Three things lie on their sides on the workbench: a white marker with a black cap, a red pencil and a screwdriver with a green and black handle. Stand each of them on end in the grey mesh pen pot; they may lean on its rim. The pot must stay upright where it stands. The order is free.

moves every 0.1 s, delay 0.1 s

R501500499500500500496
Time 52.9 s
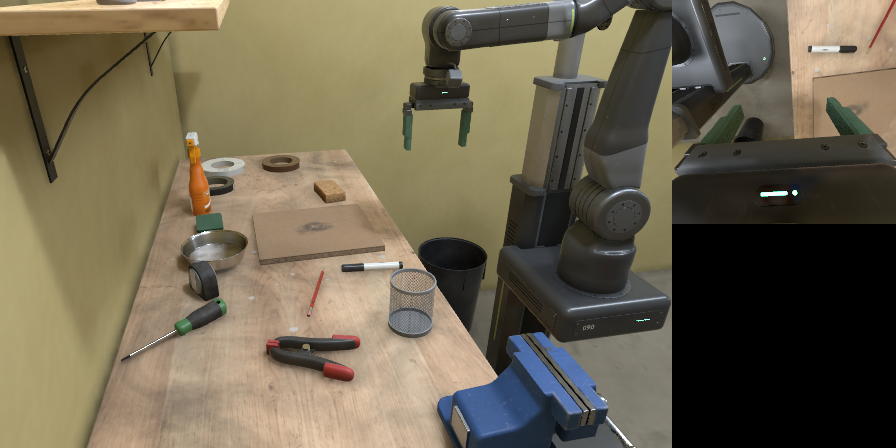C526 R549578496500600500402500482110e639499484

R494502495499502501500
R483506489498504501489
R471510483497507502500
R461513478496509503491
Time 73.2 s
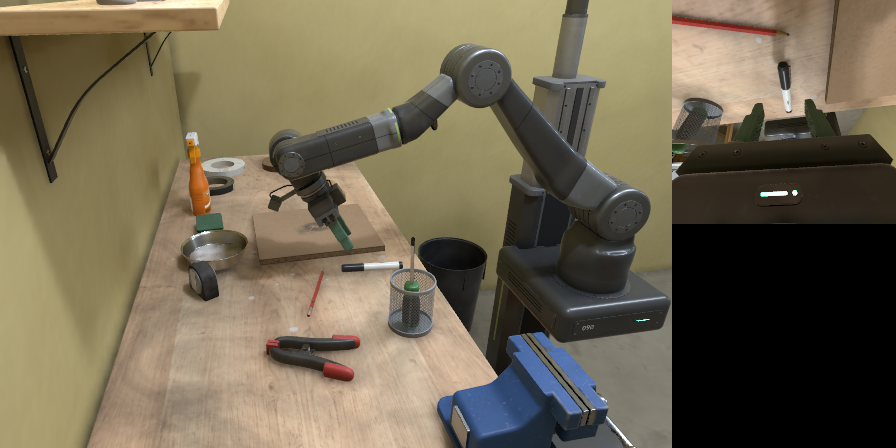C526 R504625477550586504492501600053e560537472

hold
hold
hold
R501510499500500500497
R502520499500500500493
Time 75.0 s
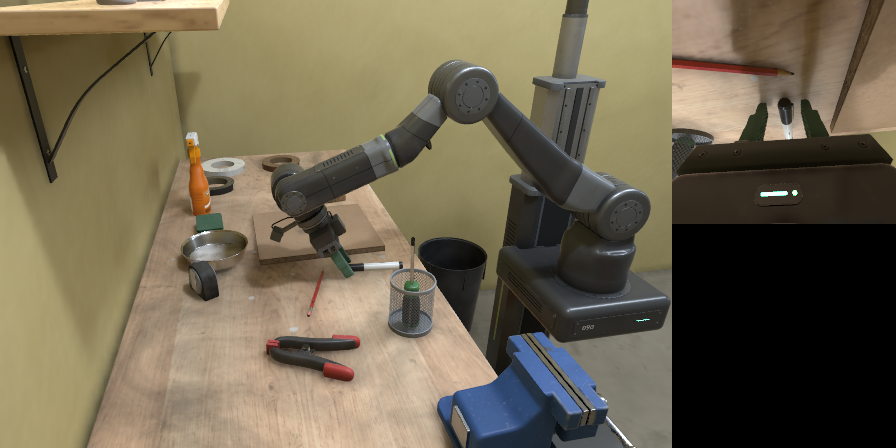C526 R504641477550587505491500600043e555544470

R501499500500500500465
hold
hold
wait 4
R501487499499500501500
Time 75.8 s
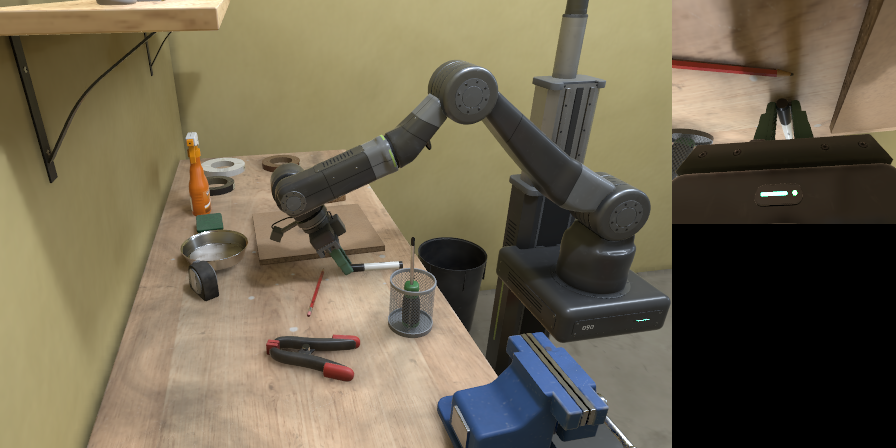C526 R504641477550587505491500600019e555544471

R501476498498498503500
R501472498495495507500
R500472497491492510500
R500472496489491511500
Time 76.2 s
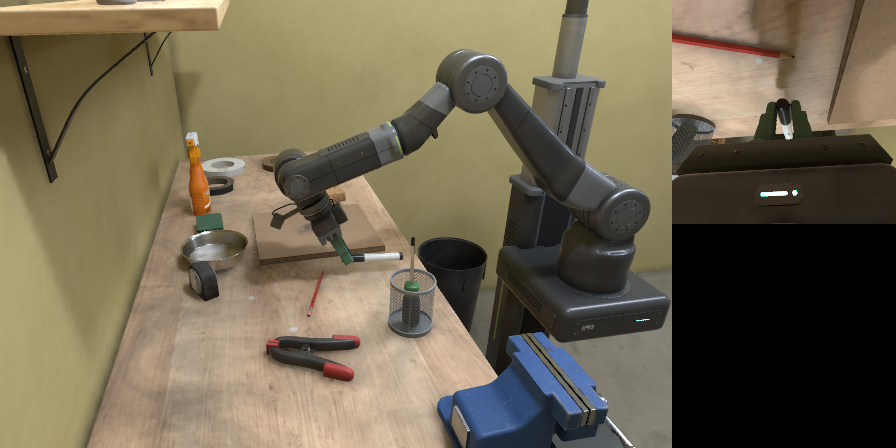C526 R503633477545589503487503599019e560538471

R501473495490491512500
R502473493490491512500
R503472492490490512500
R504473491490490512500
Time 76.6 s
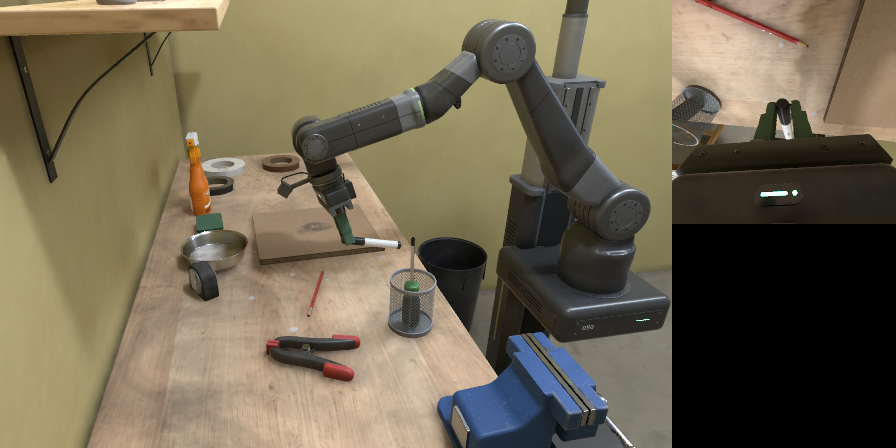C526 R504621475529596493471515595019e571526474

R505474490489491512500
R506474489489491512500
R507474488490490512500
R509475486490490512500
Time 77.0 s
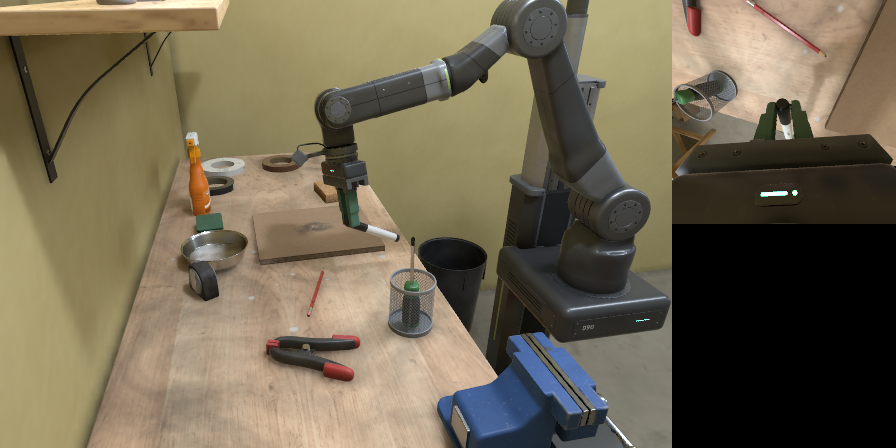C526 R505610470512597480454523586019e584516477

R510476485489491512500
R511477483489491512500
R512479482490490511500
R513481481490490511500
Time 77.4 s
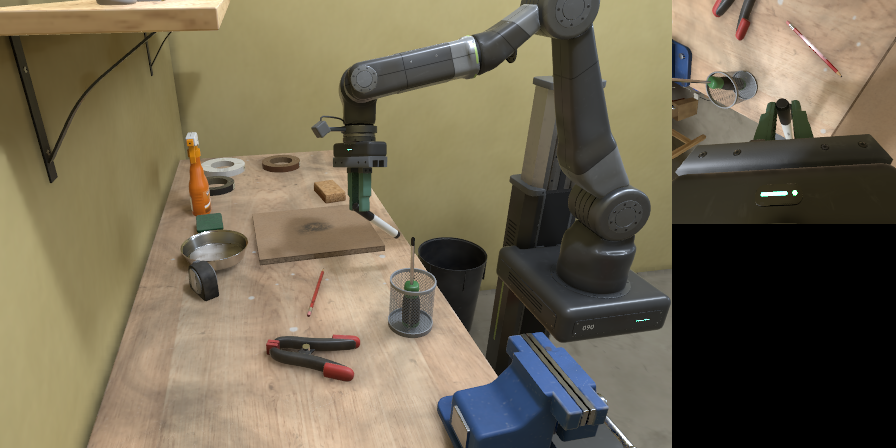C526 R509599464498594466438526574019e597509479

R514482480489491512500
R516482479489491512500
R516483478490490512500
R516485477490490512500
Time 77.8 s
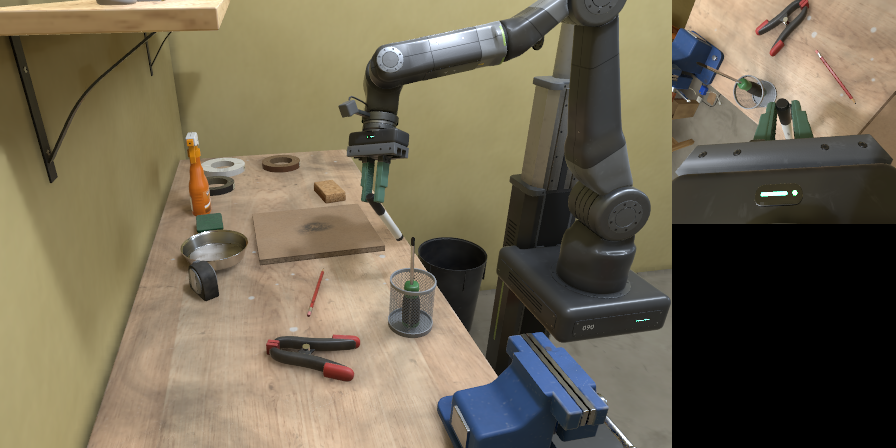C526 R515591455488586450423524559019e608505480

R516486477489491512500
R516486477489491512500
R516487476489490512500
R514490475490490512500
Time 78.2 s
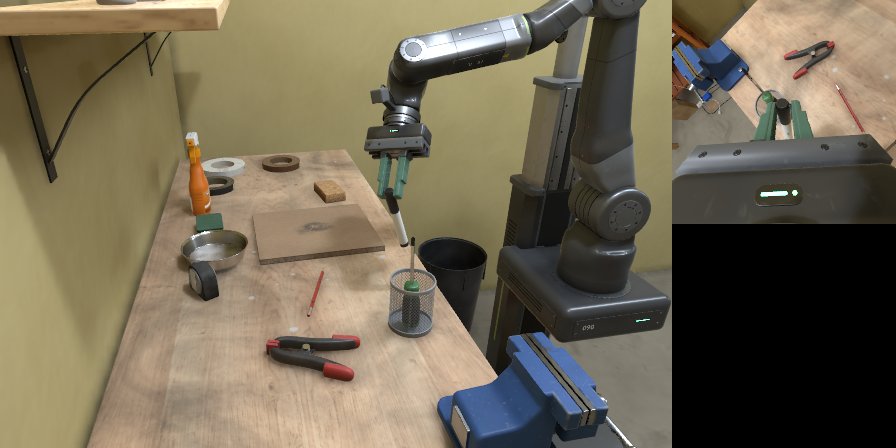C526 R521586446482576437413518546019e618502481

R513493474490491511500
R509499475492493509500
R505504480494495506500
R503504488497497503500
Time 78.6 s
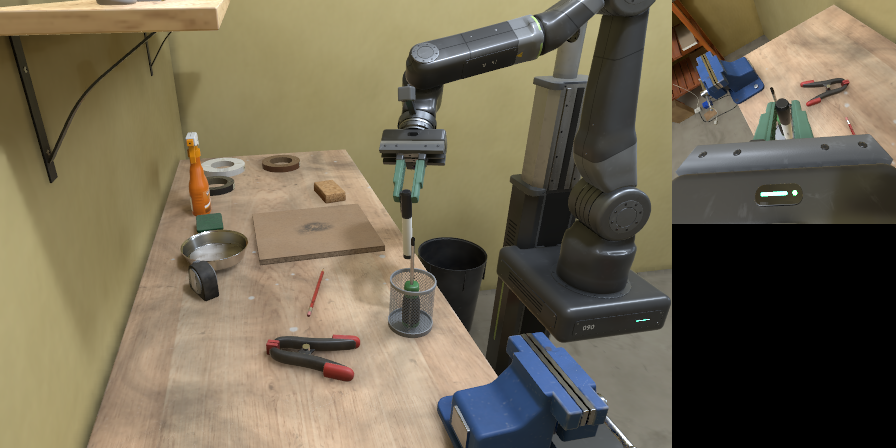C526 R526582435480562424405508531019e621501481

R501501496499499501500
R502499500
hold
hold
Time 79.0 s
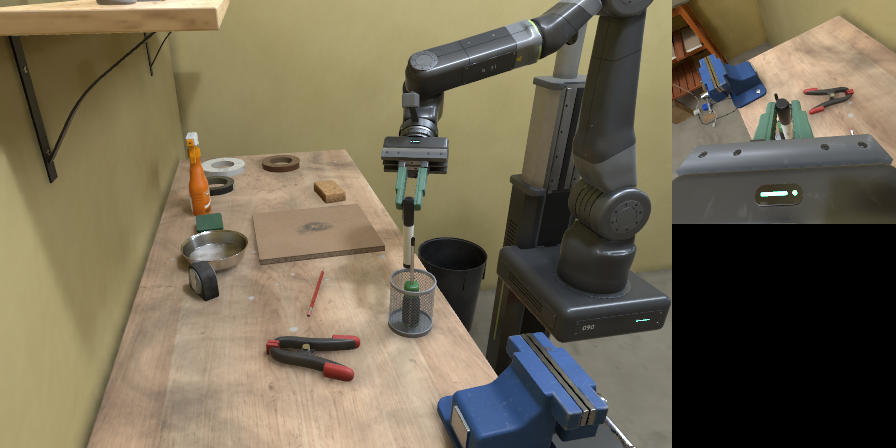C526 R527584431481558421404505527019e620502481

hold
R499514499501500499500
R498528498502499498500
R498535498502499498500
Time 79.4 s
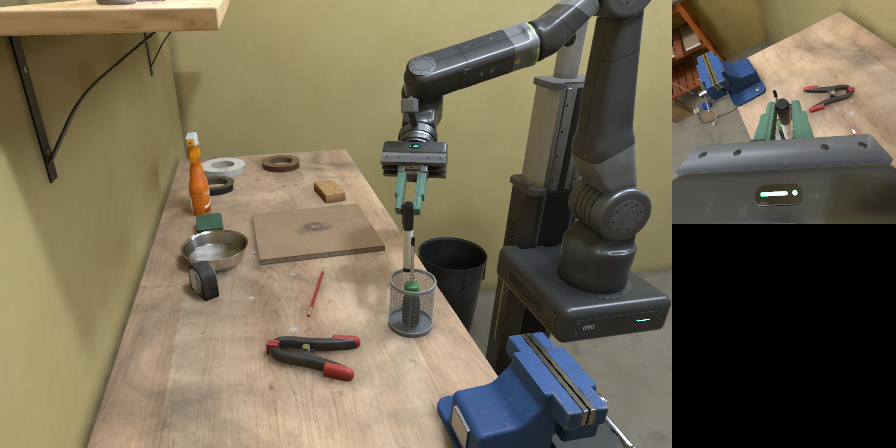C526 R527586431481558421404505527019e618502481

R499535498503500498500
R499532499503500498500
R499528499503500498500
R499524499502500498500
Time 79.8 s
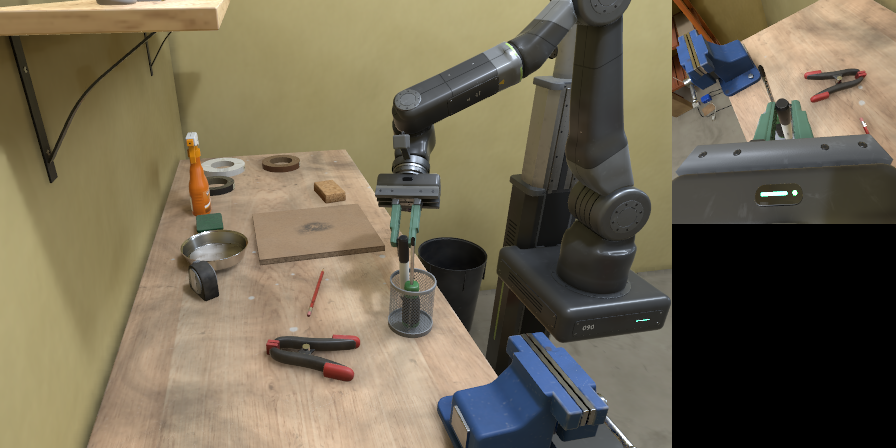C526 R525603430484562423404508527019e608505479

R500520499
R500516500501500499500
R500512500
R500506499501500500500
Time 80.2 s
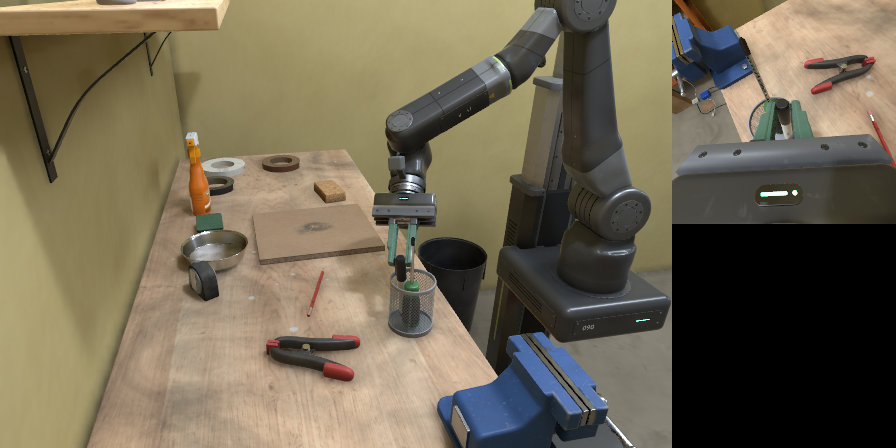C526 R525611430485564424404510527019e601507477

R501501499
hold
hold
R501500500500500500513
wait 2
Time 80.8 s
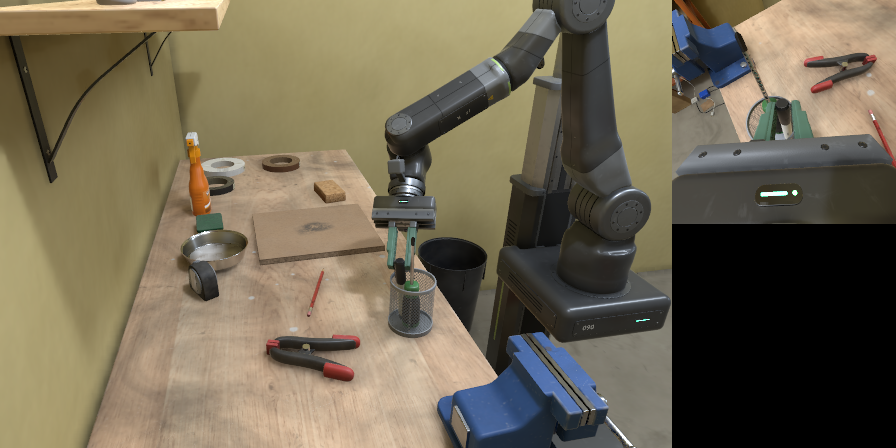C526 R525612430485564425404510527019e600508477

hold
hold
hold
R502496502
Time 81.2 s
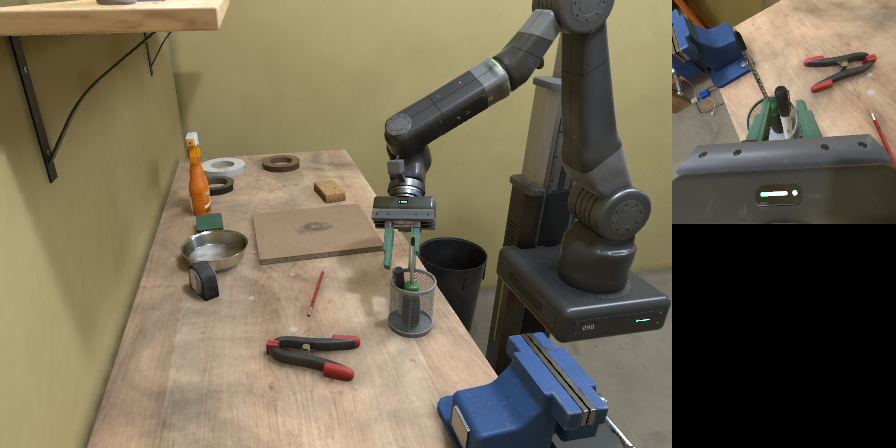C526 R525612430485564425404510527032e600508477

R503490507
R503485512500500500507
R504480515
R504479516500500500513
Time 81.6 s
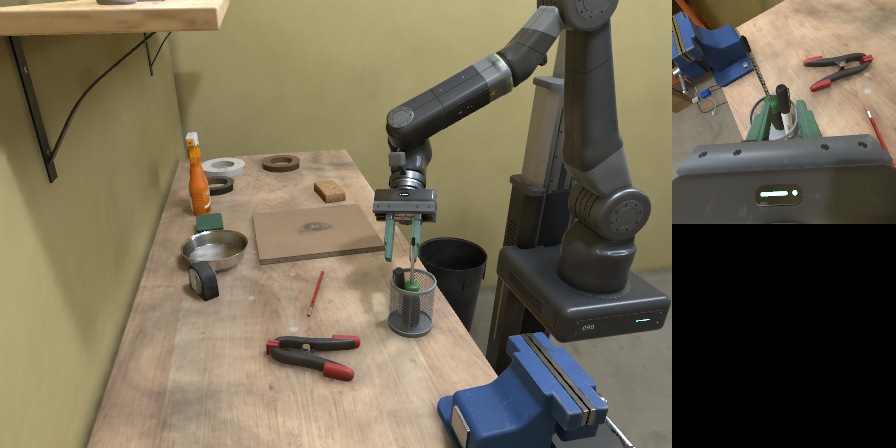C526 R525609433485564425404510527032e603507478

R504480516
R503486511
R502494504
hold
